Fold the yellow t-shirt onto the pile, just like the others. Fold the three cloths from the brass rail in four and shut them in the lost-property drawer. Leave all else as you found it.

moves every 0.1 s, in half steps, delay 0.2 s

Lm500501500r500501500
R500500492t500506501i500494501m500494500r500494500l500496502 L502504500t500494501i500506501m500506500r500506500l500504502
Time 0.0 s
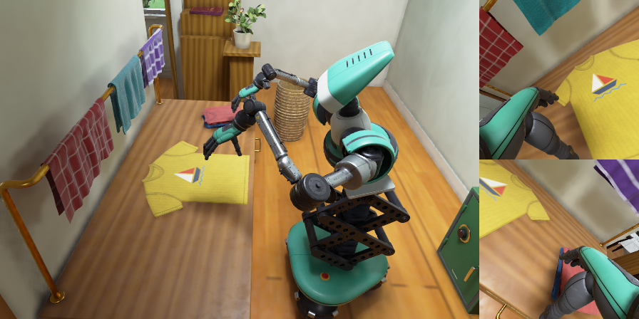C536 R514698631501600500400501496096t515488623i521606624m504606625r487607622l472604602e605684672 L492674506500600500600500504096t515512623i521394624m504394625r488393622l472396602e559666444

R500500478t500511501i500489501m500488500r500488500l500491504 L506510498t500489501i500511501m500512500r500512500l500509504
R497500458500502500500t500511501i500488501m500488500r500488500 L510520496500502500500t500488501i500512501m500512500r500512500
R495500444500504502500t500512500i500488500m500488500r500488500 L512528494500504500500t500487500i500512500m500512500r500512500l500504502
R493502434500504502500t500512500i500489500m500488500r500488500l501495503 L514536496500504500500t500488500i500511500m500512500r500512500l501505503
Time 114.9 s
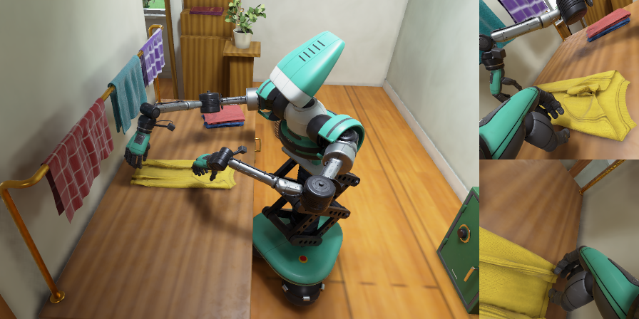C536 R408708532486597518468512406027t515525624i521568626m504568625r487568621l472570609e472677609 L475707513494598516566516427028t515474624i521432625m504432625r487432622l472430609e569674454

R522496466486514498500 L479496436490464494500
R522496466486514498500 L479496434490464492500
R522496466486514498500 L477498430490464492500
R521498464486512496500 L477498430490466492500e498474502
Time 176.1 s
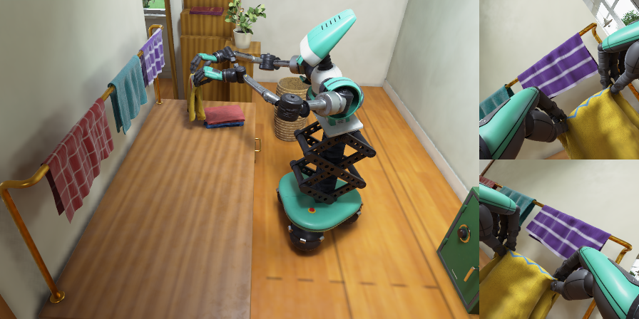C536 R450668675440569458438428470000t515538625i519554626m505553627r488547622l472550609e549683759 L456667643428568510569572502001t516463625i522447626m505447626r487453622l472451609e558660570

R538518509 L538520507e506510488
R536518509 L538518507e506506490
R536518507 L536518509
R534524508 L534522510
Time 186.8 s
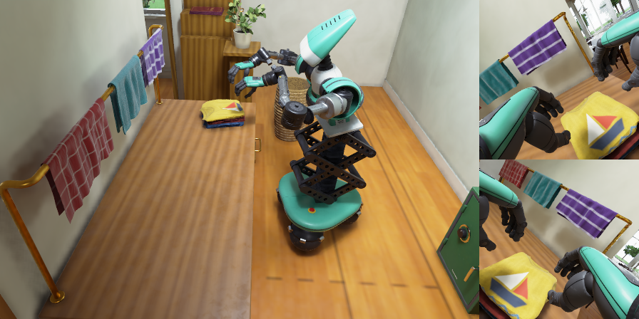C536 R500684687463587469421452462034t515522625i521571625m504572625r487572622l472574609e576684781 L508682653452587510588548502034t515477624i521429625m504429625r487429621l472427609e562665563

R478472494 L476472494
R484480496500500502500 L482480496
R492488498 L490488498
hold
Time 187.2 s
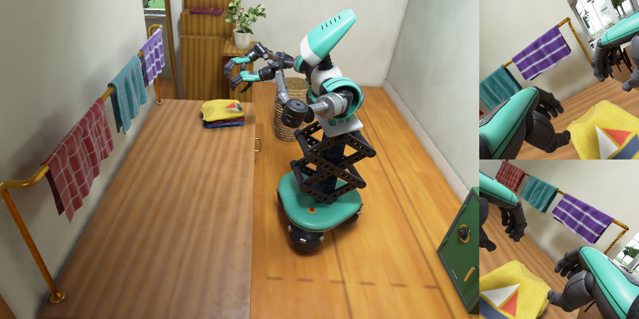C536 R495677686462587468422451462034t515522625i521571625m504572625r487572622l472574609e570686777 L503676651451586510587549503034t515477624i521429625m504429625r487429621l472427609e562663564

hold
hold
B502501499
B507505495
L500500498 B514510490
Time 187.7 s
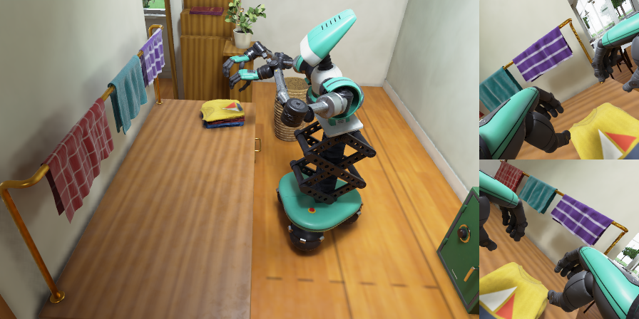C536 R495676686461586468422451462034t515522625i521571625m504572625r487572622l472574609e569686777 L502675651450586511587550503034t515477624i521429625m504429625r487429621l472427609e562663564

R496502496500500500500 B521516485
B528520481
B533524477
B536526474
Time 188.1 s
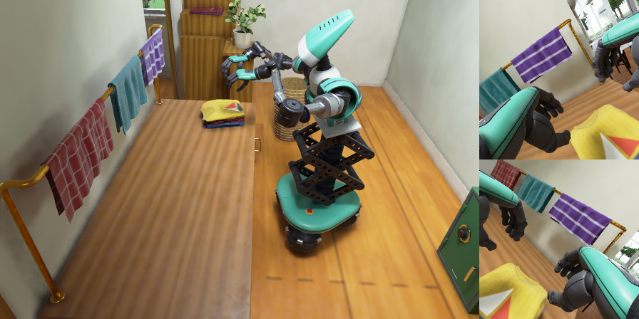C536 R490676685460586469421450465034t515522625i521571625m504572625r487572622l472574609e567687772 L496675650451586512587550500034t515477624i521429625m504429625r487429621l472427609e551663560

B537527473
B538527473
B536526474
B533524476
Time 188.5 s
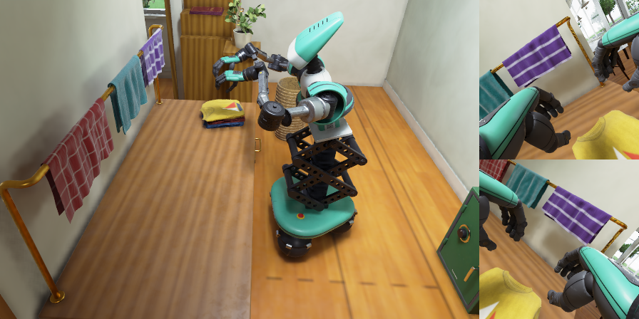C536 R478676683458586472418450470034t515522625i521571625m504572625r487572622l472574609e561687765 L482675648452586516587550494034t515477624i521429625m504429625r487429621l472427609e530663554

B528520480
B522516485
B515511490
B507505495
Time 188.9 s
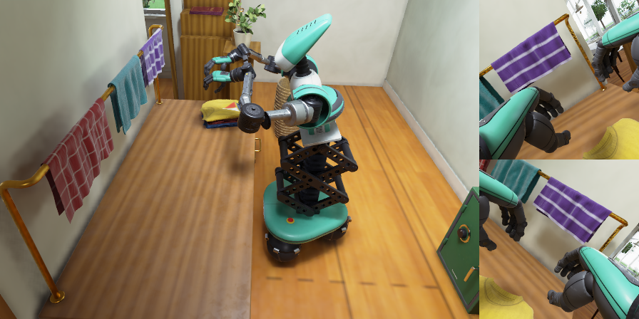C536 R467677682456586475417451476034t515522625i521571625m504572625r487572622l472574609e557687759 L469675647453586519586549488034t515477624i521429625m504429625r487429621l472427609e513663551

hold
L504498502500500502500
L504498502
hold
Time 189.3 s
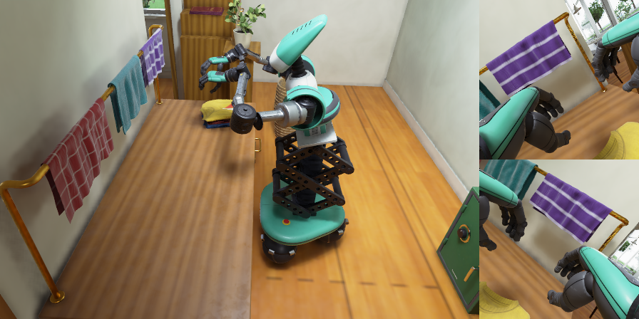C536 R466677682456586475416450477034t515522625i521571625m504572625r487572622l472574609e556687758 L467675647453586519586550487034t515477624i521429625m504429625r487429621l472427609e510663550

R498500498
hold
hold
hold
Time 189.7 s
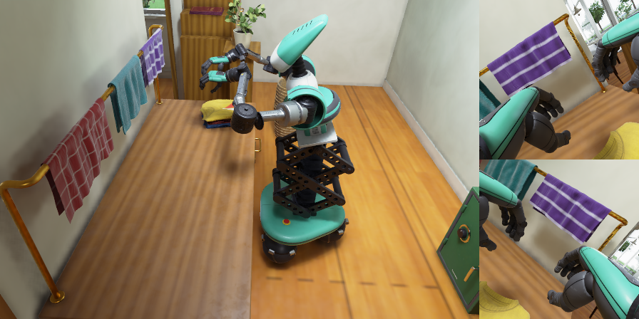C536 R466677682456586475416450477034t515522625i521571625m504572625r487572622l472574609e556687758 L467675647453586520586550487034t515477624i521429625m504429625r487429621l472427609e510663550

hold
R496494498500502504500t500499500i500502500m500501500r500502500l500502500 L496494488500500504500t500502500i500498500m500498500r500498500l500497500
R490488498500504510500t500493500i500507500m500507500r500507500l500507500 L490488476500498510500t500508500i500492500m500493500r500492500l500493500
R484480496500508516500t500487500i500513500m500512500r500512500l500512500 L483482462500498516500t500513500i500487500m500487500r500487500l500487500
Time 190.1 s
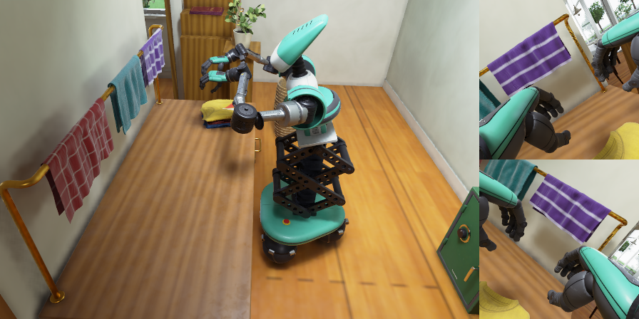C536 R466676682456586475416450477034t515522625i521571625m504572625r487572622l472574609e556687758 L467675647453586520585550487034t515477624i521429625m504429625r487428621l472427609e510663549

R480476494498510520500t500484500i500516500m500516500r500516500l501512500 L479480456500498520500t500517500i500484500m500484500r500485501l501487500
R476472492498512524500t500487500i500512500m500512500r500513500l501509500 L475476448500498524500i500488500m500488500r500488500l501490499
R474472492498514526500i500507500 L475476446500496526500
R474472494500514528500l500502499 L473476446500496526500l500497499e533504454
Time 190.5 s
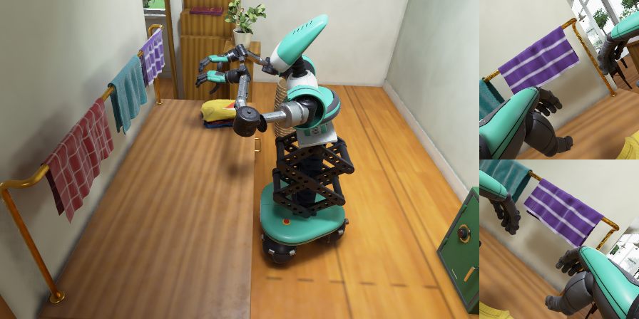C536 R462672682444580478422441482063t515508625i521587625m504586626r487587622l473588609e553689756 L463671640443580519579560488065t515493625i521413625m504413625r487413622l472411609e515665542

R476472494500514528500m500501500l499503499 L473478450500498526500
R476474494498512528500 L473476454498498526500
R476476492498512526500 L473478456498496526500
R476478494500514526500 L471480462500496526500
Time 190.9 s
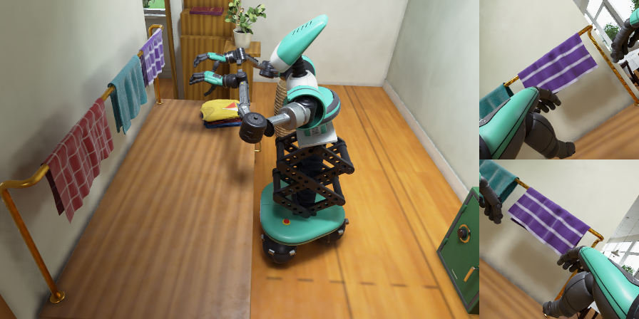C536 R456666681428568484433427489073t515503625i521591625m504590626r487591622l472592608e548694752 L457666629428568518567574490073t515497624i521409625m504410625r487409621l473407608e521666533

R474478494500514528500 L472480466500496528500
R474480494498514528500 L472480472500498528500
R474482496498512528500 L472482476500498528500
R476482496498508528500 L470484480502496528500e506510494
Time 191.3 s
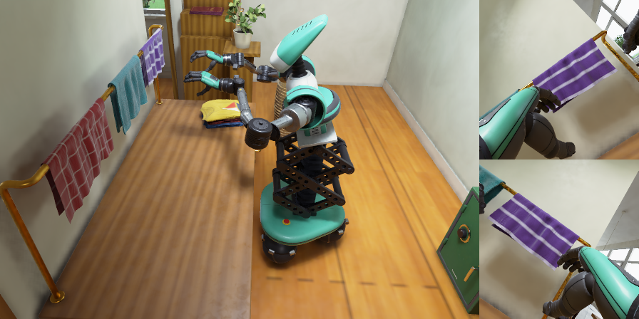C536 R450661680416553491447415494073t515503625i521591625m504591626r487591622l472593608e544700747 L450661621417553516552585491073t515497624i521409625m504410625r487409621l473407608e525669529

R476484496500506530500 L472484482504496528500
R478484496500506530500 L472484484504496528500
R478486496500506530500e494530470 L472488484504496528500
R476484494500506530500 L470486486502496530500
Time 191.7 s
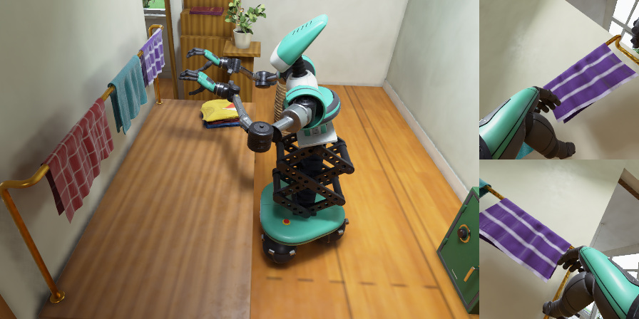C536 R444657679406535496465406498073t515503625i521591625m504591626r487591622l472593608e542707741 L444656617408535514535594494073t515497624i521409625m504410625r487409621l473407608e526672528

R476486494500504530500 L472486486502496530500
R476486496498504530500 L472488486502496530500
R478486496498504530500 L472488488504496530500
R478488496500506530500 L470488490504496530500
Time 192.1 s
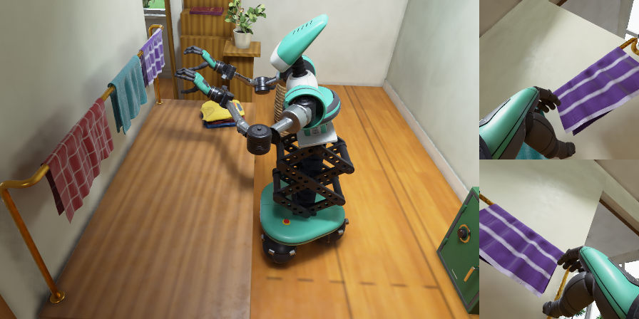C536 R439653679401515499485401498073t515503625i521591625m504591626r487591622l472593608e540713733 L438653614402515512515599497073t515497624i521409625m504410625r487409621l473407608e524676530

R478488496500506530500e489526452 L470488490504496530500e482508520
R476490496500506530500e485516458 L470490492502496530500
R478488498500506530500 L470488494502498530500
R500500498500500500500 L504502500500500494500
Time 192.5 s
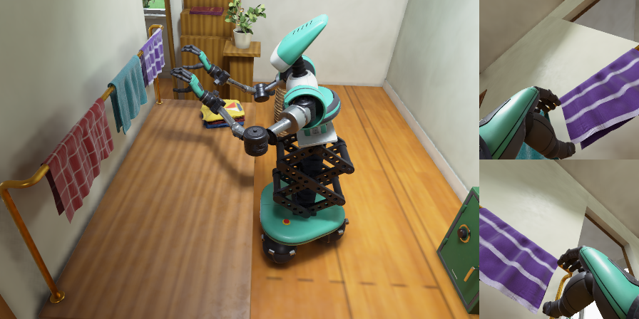C536 R434650678400495503505400499073t515503625i521591625m504591626r487591622l472593608e538718725 L432650612401494510494600500073t515497624i521409625m504410625r487409621l473407608e521678534

hold
hold
L500502498500500500500
hold
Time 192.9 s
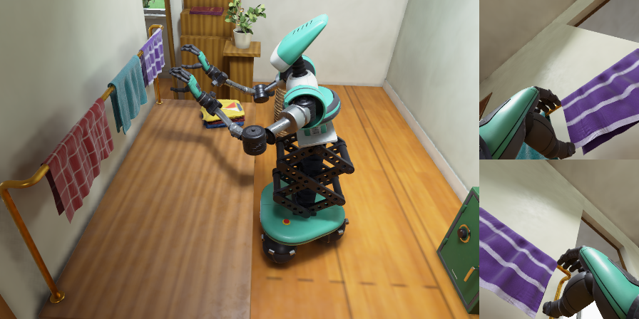C536 R434649679400494503506400499073t515503625i521591625m504591626r487591622l472593608e538718724 L432650612401494509494600500073t515497624i521409625m504409625r487409621l473407608e521678534

hold
Re498492510
Re496486516
Re496482520
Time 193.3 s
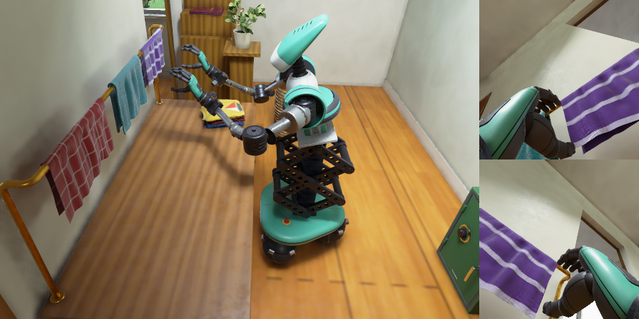C536 R434650679400494503506400499073t515503625i521591625m504591626r487591622l472593608e538718725 L432650612401493510493600500073t515497624i521409625m504409625r487409621l473407608e521679534

hold
hold
hold
R500500500
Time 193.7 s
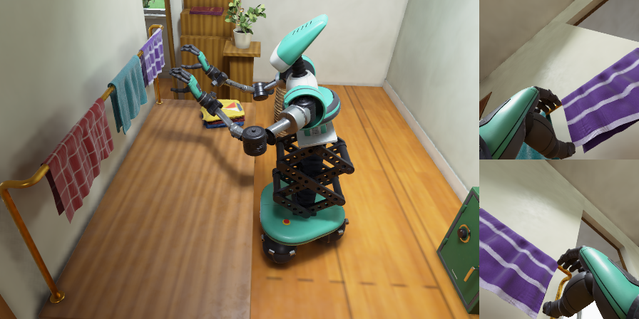C536 R434650678400494503506400499073t515503625i521591625m504591626r487591622l472593608e538716727 L432650612401493509493600500073t515497624i521409625m504409625r487409621l473407608e521679534

hold
R502498500e494474524
Re489448546
Re487432554
R500500500e487430548
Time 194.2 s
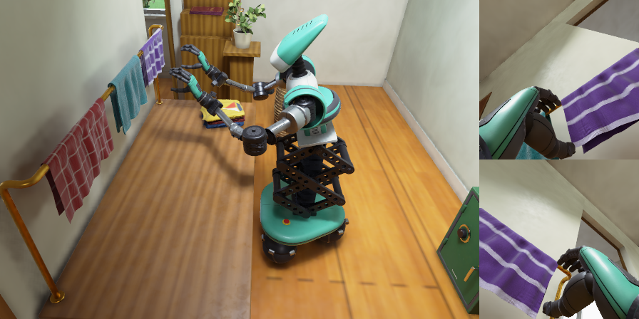C536 R434650678400494503506400499073t515503625i521591625m504591626r487591622l472593608e537711732 L432650612401493510493600500073t515497624i521409625m504409625r487409621l473407608e521678534

Re489430540
Re490430534
Re490430528
Re490432524
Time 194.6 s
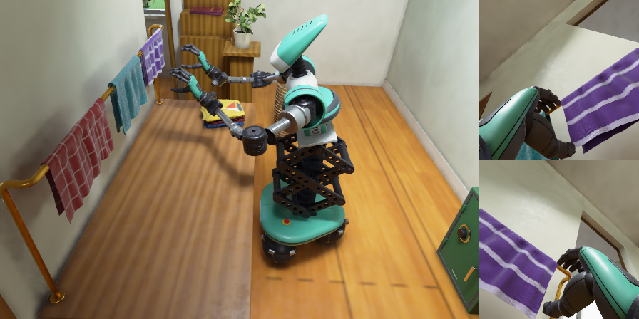C536 R434650678400494503506400499073t515503625i521591625m504591626r487591622l472593608e535697740 L432650612401493510493600500073t515497624i521409625m504409625r487409621l473407608e521678534

Re492434520
Re492434514
Re494436510
hold
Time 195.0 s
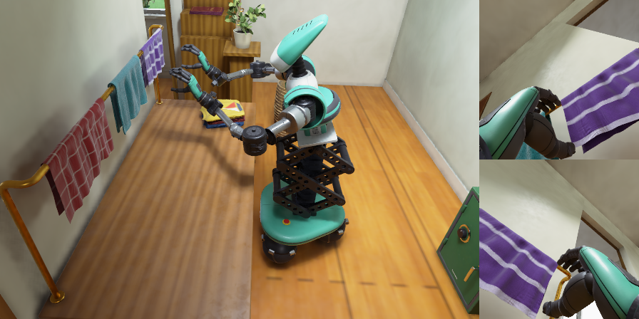C536 R434650678400494503506400499073t515503625i521591625m504591626r487591622l472593608e533683745 L431650612401494510494600500073t515497624i521409625m504409625r487409621l473407608e521679534

hold
R500500500 L500500500
hold
hold
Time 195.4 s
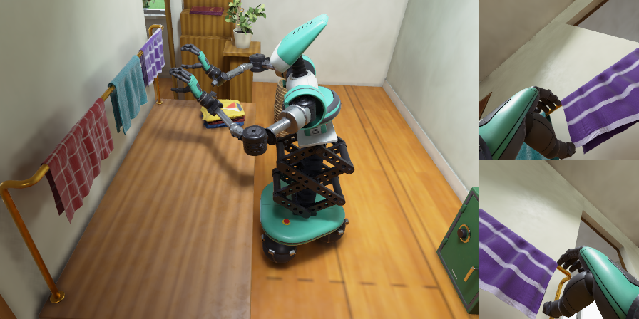C536 R434650678400495503505400499073t515503625i521591625m504591626r487591622l472593608e533679745 L431650612401494510494600500073t515497624i521409625m504409625r487409621l473407608e521678534

R496500500500500504500 L496498498500500504500
R490504502500500508500e492500492 L488500498500500506500
R482508504500502512500 L478502496500498510500
R478508506500502514500 L472500494502498514500
R474510508500502516500 L470500494502498516500
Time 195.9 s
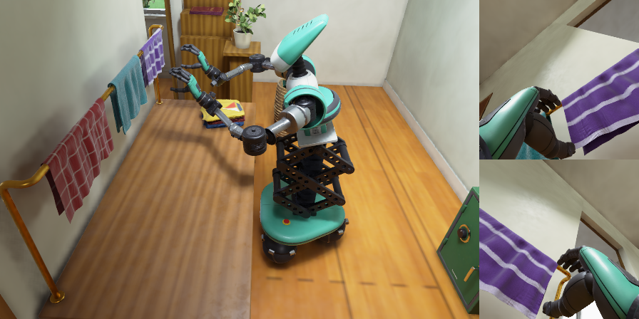C536 R433650679400491503509400499073t515503625i521591625m504591626r487591622l472593608e531679744 L430650612401491509491600500073t515497624i521409625m504409625r487409621l473407608e520679535

R474510506500502518500 L468500494502498518500
R474512506500504518500 L468500494502498516500
R476510506500502516500 L472500494502498516500
R482508506500502514500 L478498494500498512500
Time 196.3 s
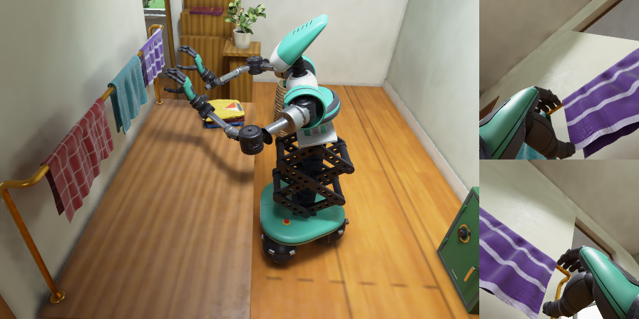C536 R428652680402479505521402498073t515503625i521591625m504591626r487591622l472593608e528682739 L424649611403479508479598501073t515497624i521409625m504409625r487409621l473407608e517681540

R488504504500502510500 L484498496500500510500
R494502500
R498500500500500502500
hold
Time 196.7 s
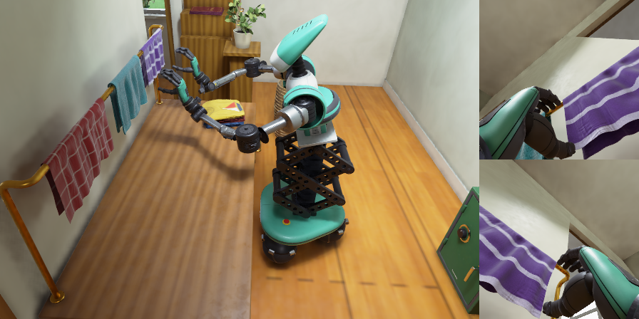C536 R424653681405471507529404498073t515503625i521591625m504591626r487591622l472593608e525683736 L419649610405471507471596502073t515497624i521409625m504409625r487409621l473407608e515682544

hold
R496500500 L496500498
R492500500 L492500498
R486500500 L488500500
